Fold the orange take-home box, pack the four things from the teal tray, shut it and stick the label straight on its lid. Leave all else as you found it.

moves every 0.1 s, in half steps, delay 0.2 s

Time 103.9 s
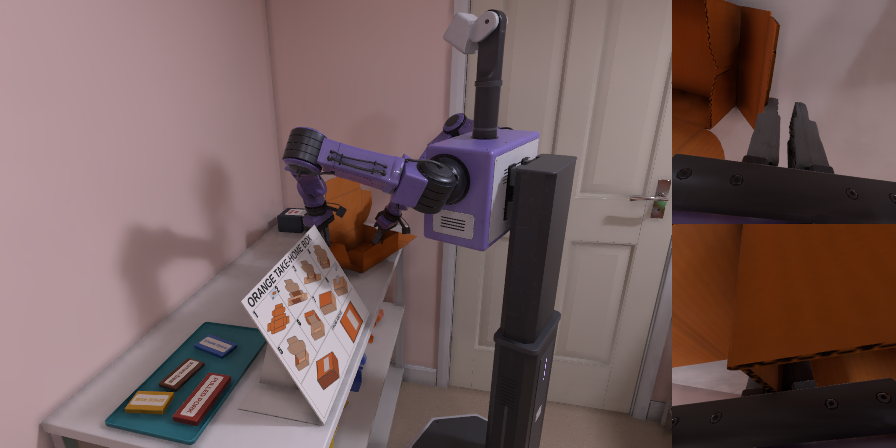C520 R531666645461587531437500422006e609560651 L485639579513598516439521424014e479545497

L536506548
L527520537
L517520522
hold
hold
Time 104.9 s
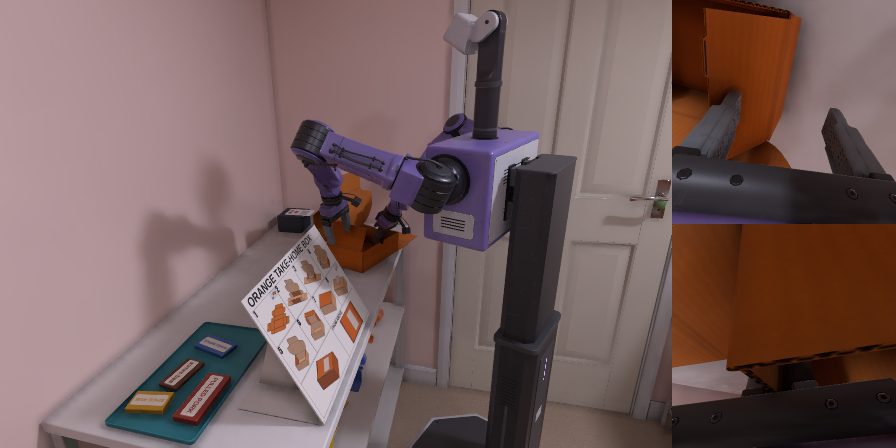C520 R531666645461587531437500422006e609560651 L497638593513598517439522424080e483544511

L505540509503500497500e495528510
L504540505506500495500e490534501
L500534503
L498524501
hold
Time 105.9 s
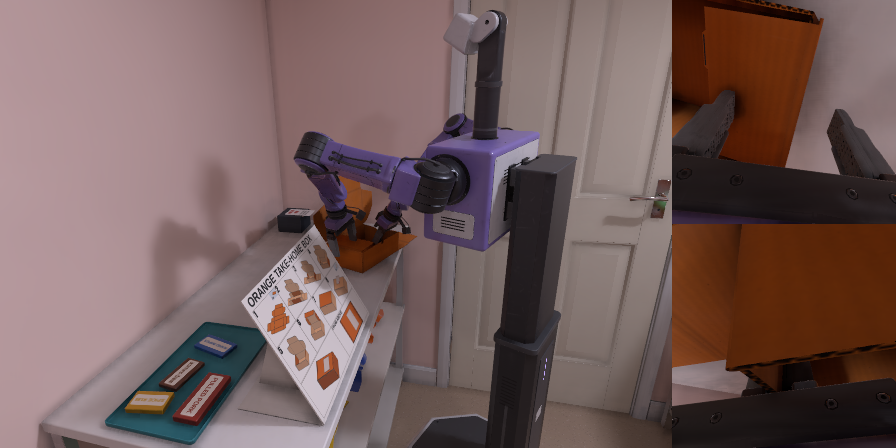C520 R531666645461587531437500422006e609560651 L500651598515597519439524425090e483552518

hold
L505502509501500502500
L514502519504500505500
L515504524505500512493
L506510516507498523500
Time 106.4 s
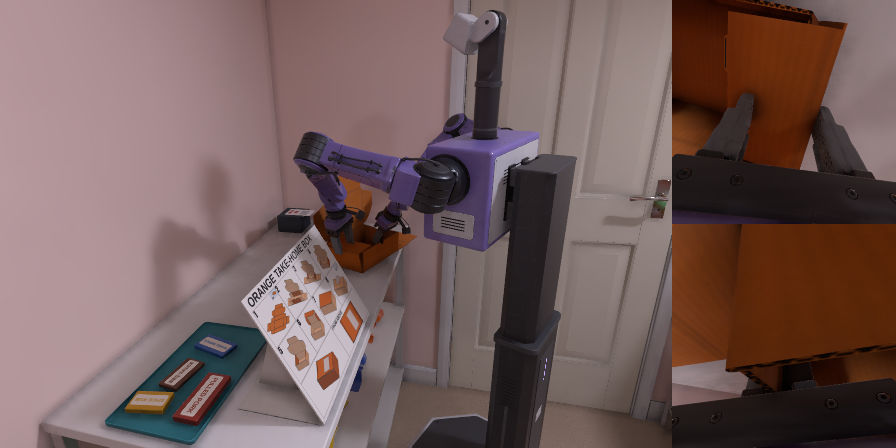C520 R531666645461587531437500422006e609560651 L500651598515597519439525425057e483552518

L497514508508498533493e537456539
L490516501509498537500
L490516501510496539493
L486518499510496539500
L489520499507494539497e575470565
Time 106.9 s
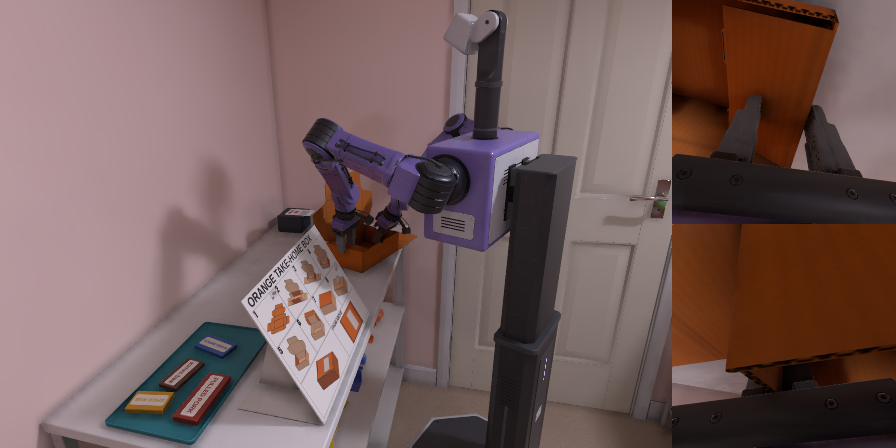C520 R531666645461587531437500422006e609560651 L501653601496597525436517425044e490544526

L489524499505492539500e567492561
L489530499505492533500e550510552
L490534501507496523500
L494532500
L494526500504500505500
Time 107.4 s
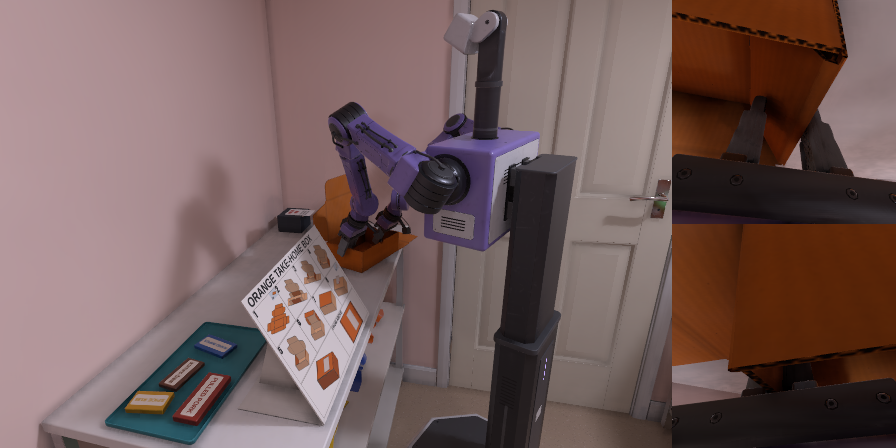C520 R532666645461587532437500422006e609560651 L499657601466589529437501423035e506538540

L495518497500500503495
L493512495495500504500
L493508492491500508491
L491506489487500509500e509506511
L488508486482498513490e512510514
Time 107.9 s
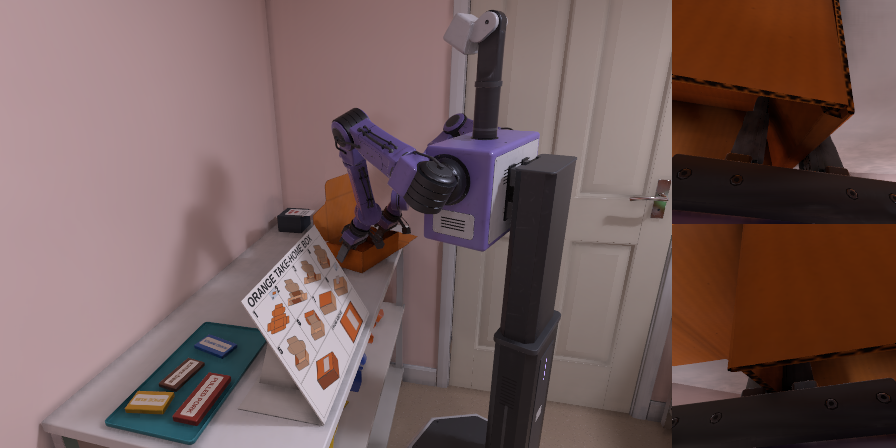C520 R531666645461587531437500422006e609560651 L498661601461587531437499422030e507541543

L487508485479498516490
L487510485479498516490
L488510486481498514490
L488510489482498513490
L491510492
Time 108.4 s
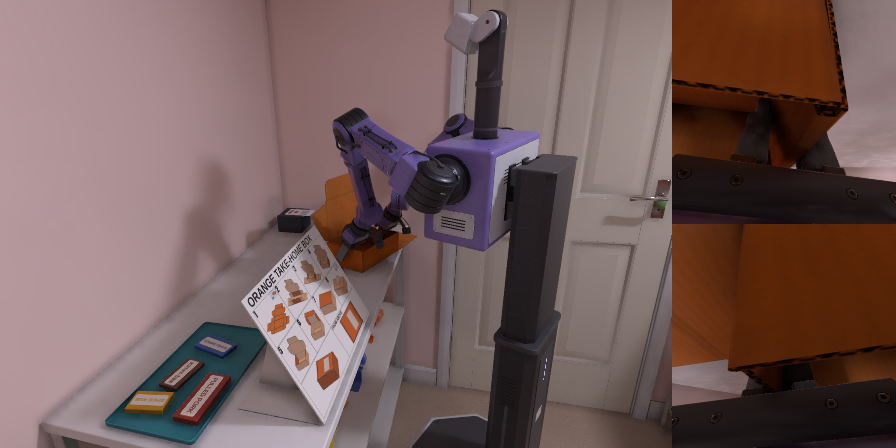C520 R531666645461587531437500422006e609560651 L498661600459586529437496423025e508541543

hold
L492510494485498510493
L492510494487498509500
hold
hold
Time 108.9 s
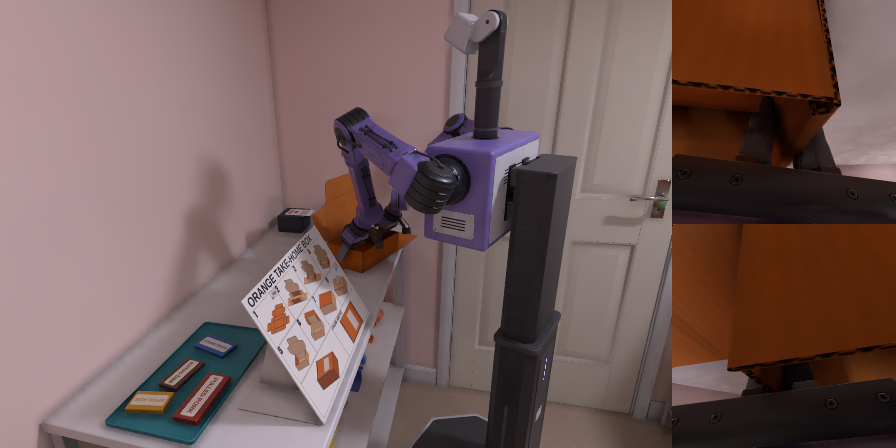C520 R531666645461587531437500422006e609560651 L497661599457586527437492423021e509541544

L493520495e505518512
L493528495e495530510
L493536495e489538509
L492544494e489540509
L493544495e494538511
